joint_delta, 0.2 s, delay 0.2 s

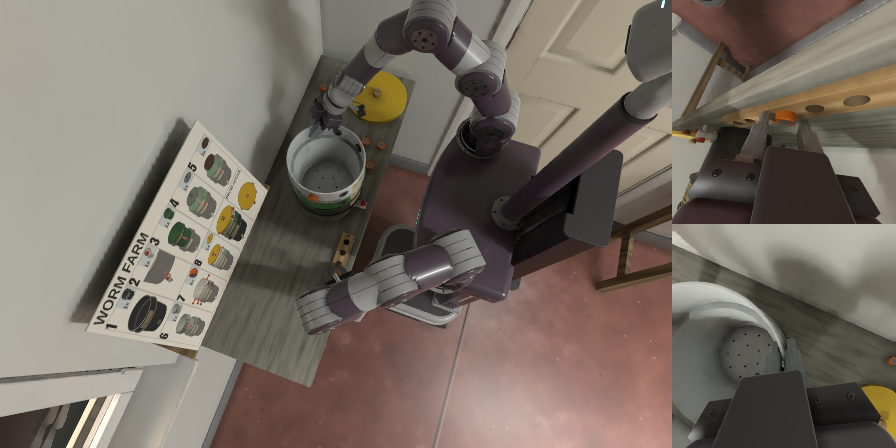R joints -4 31 11 112 -92 -15 65, 516 -95 282, 41 29 -87, 59 -81 1, 10. L joints 41 79 12 115 -59 -49 143, 332 238 32, 46 -45 -77, 71 71 1, 42. Torso joints 806. Base. Camera 225 455 1310, 12 -28 -95, -94 -35 -2

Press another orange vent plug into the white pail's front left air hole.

R502502497501495496506491 L501500499499499501501460 B500500500
